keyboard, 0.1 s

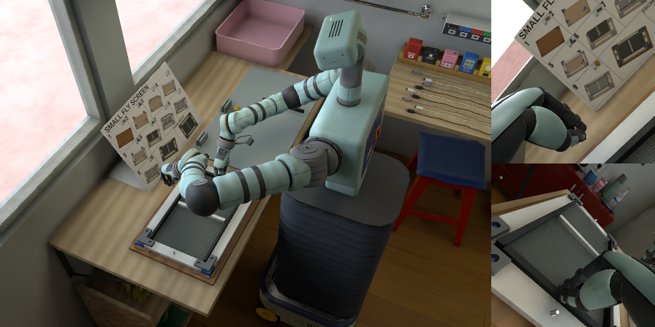R -87 1330 1115, 0 100 0, -48 -1 -88, 0, tips 13 36 104, 22 42 105, 4 39 103. L -257 1259 1026, -8 100 4, 90 9 -42, 0, tips 12 -35 104, 18 -42 105, 4 -41 105. Base. Camera 1384, 0 75 66, 100 0 0

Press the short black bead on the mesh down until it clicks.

R> d6 r7 w11 thumb 0 -3 2 index 1 3 1 middle 0 2 1
